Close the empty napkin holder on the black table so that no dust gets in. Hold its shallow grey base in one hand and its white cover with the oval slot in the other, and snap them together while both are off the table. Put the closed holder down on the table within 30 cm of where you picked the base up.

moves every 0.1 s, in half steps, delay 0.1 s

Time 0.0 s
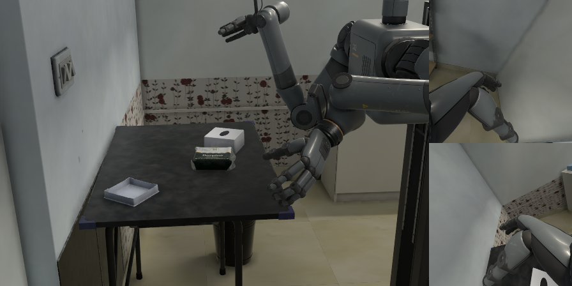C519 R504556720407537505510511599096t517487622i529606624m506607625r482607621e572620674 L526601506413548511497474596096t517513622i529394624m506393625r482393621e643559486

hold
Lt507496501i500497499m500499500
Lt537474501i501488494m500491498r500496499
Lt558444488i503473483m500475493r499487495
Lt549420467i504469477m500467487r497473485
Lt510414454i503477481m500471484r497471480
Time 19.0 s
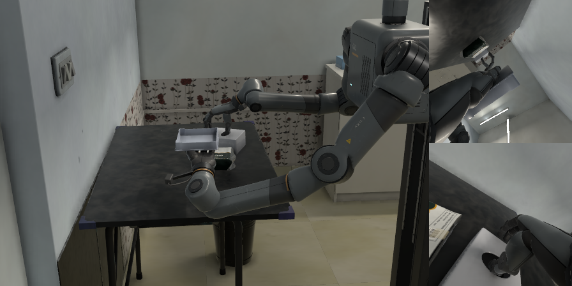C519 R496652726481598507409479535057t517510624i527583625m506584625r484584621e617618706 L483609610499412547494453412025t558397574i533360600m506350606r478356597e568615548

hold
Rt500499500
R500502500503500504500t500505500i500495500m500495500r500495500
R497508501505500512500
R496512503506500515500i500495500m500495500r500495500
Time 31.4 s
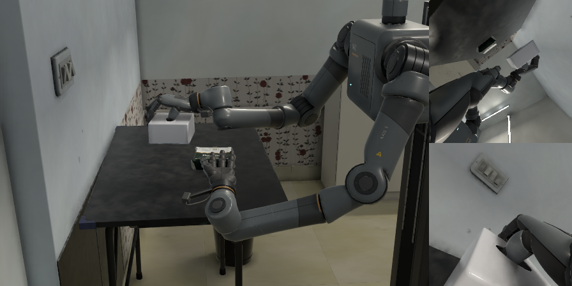C519 R448617639435576504425435512001t517538621i524555624m506556623r486557620e572619679 L497609579499412548494452412028t558397574i533357596m506347601r478356597e585621529

R503596499 L518500459
R501590498 L513500473
R501584498 L508498486
R502574501
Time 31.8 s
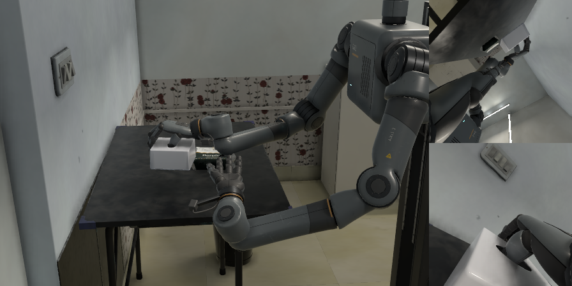C519 R448638638434575504426434513001t517538621i524555624m506556623r486557620e576622676 L501609570499412548494452412028t558397574i533357596m506347601r478356597e589620524

R502560501 L500500500
R500548500
R500536500
R501526498
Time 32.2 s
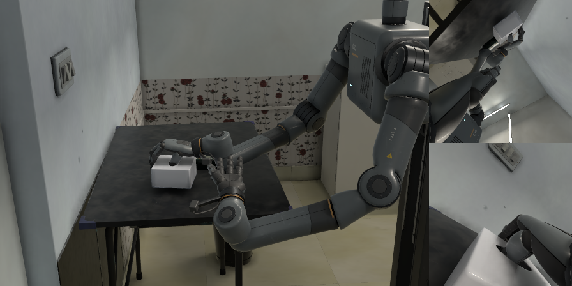C519 R448653639434575504426434513001t517538621i524555624m506556623r486557620e576622675 L501609569499412548494453412028t558397574i533357596m506347601r478356597e589620524

R501514498
hold
hold
R501502503t501509497i499492497r500499500
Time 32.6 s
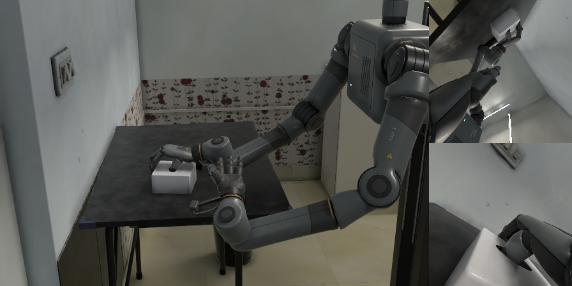C519 R448656638434575504426434513001t517538621i524555624m506556623r486557620e575622675 L502609569499412547494453412028t558397574i533357596m506347601r478356597e589620524

R499504502t500503499i500497499m500499500r500499500
R502504501500500496500t500499500i500501500m500501500r500501500
R502502501501500494500t500499500i500501500m500502500
R500502500501500489500t500498500i500501500m500502500r500502500
R500500500502500483500t500497500i500502500m500503500r500503500
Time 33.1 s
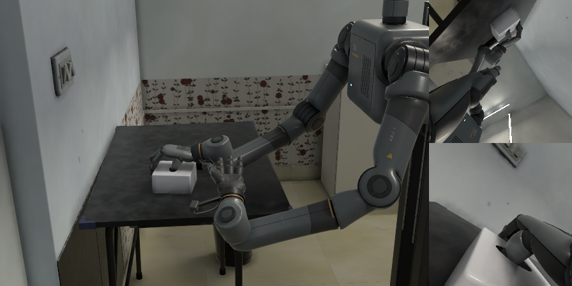C519 R448656638436577504424436512003t517537621i524557624m506557623r486558620e575622674 L502609569499412547494453412028t558397574i533357596m506347601r478356597e589620524

R503498499502500480500t500493501i501507500m500507500r499508500
R503496499501500478500t500484502i502516500m500513501r499509500
R503498499501500478500t500475502i502519500m500517501r499513501
R501498498502500480500t501470500i502519500m500518501r499516501e486490501
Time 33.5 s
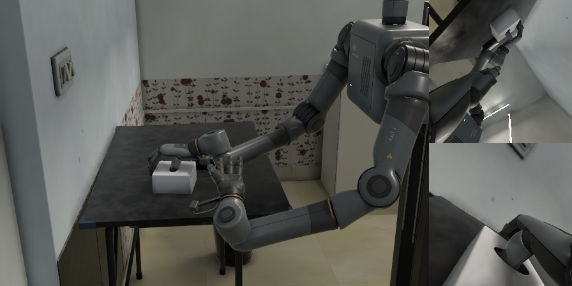C519 R449657639450586504414450512027t517525622i526569624m506568623r486567621e575622671 L502609569499412547494453412028t558397574i533357596m506347601r478356597e589620524

R501498498500498487500t500483501i501511501m500513501
R503498499501498489500t500496500r499509500
R502494501501500489500t500505500
R503488499500502488500t500505500
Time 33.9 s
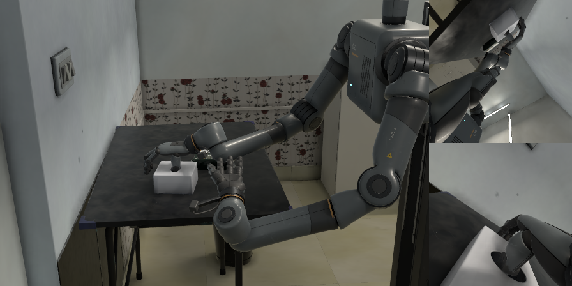C519 R449657638458591504410458511063t517504623i527583625m506583625r484582621e573621672 L501609569499412547494453412028t558397574i533357596m506347601r478356597e589620524

R504488500499502486500t500503500
R505488498497500485500
R504488500497500485500
R504488500499500486500
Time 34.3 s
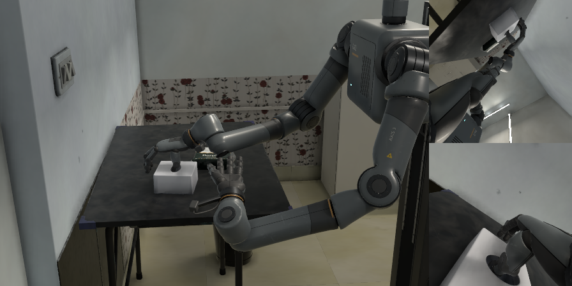C519 R450654638467594504406467512058t517509623i527583625m506584625r484584621e571620672 L502609569499412547494453412028t558397574i533357596m506347601r478356597e589620524

R504488500499500486500
R504486500499500486500
R503470499499500490500
R503452499
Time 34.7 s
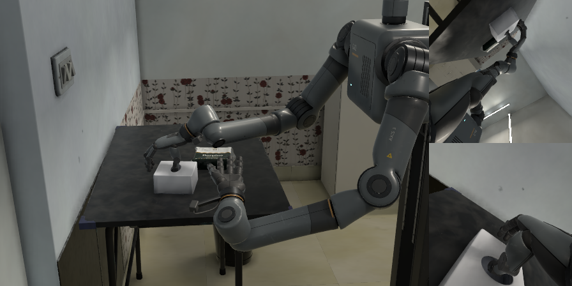C519 R452652638478598502403478512058t517509623i527583625m506584625r484584621e568618671 L502609569499412547494453412028t558397574i533357596m506347601r478356597e589620524

R512434502
R522422505
R537418507
R548420508e512504520
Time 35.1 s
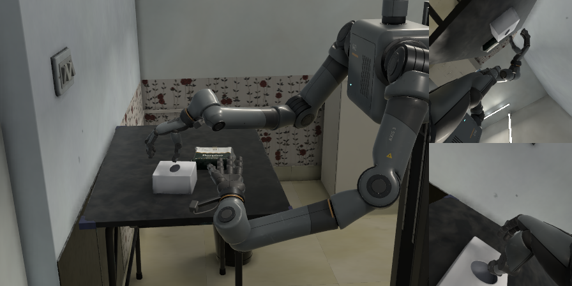C519 R454639638479598502403479512058t517509623i527583625m506584625r484584621e567618672 L501609569499412547494453412028t558397574i533357596m506347601r478356597e589620524

R552424510
R552432510
R542446507
R528462506
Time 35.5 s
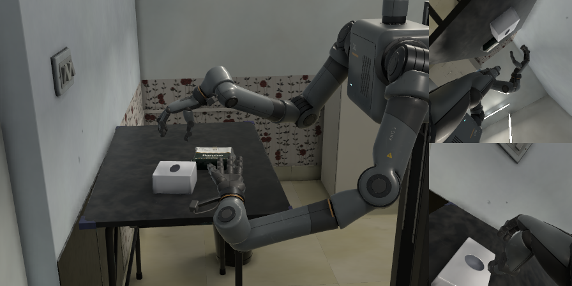C519 R465622640479598502403479512058t517509623i527583625m506584625r484584621e571619676 L502609569499412548494453412028t558397574i533357596m506347601r478356597e589620524

R514480503
hold
hold
R500500500
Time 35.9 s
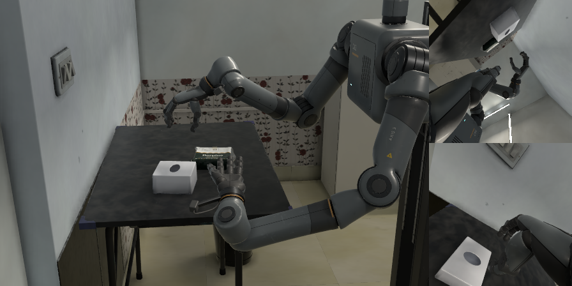C519 R469617641479598502403479512058t517509623i527583625m506584625r484584621e571619676 L502609569499412547494453412028t558397574i533357596m506347601r478356597e589620524

hold
hold
hold
hold
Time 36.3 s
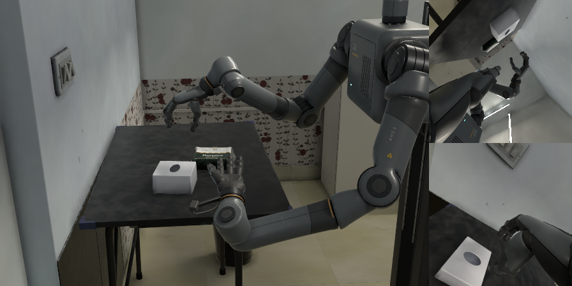C519 R469617641480598502403479512058t517509623i527583625m506584625r484584621e571619676 L502609569499412547494453412028t558397574i533357596m506347601r478356597e589620524

hold
hold
hold
hold
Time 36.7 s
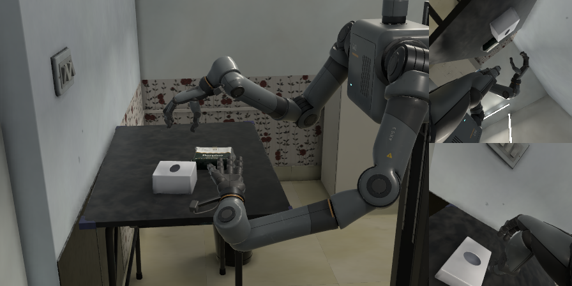C519 R469617641480598502403479512058t517509623i527583625m506584625r484584621e571619676 L502609569499412547494453412028t558397574i533357596m506347601r478356597e589620524

done
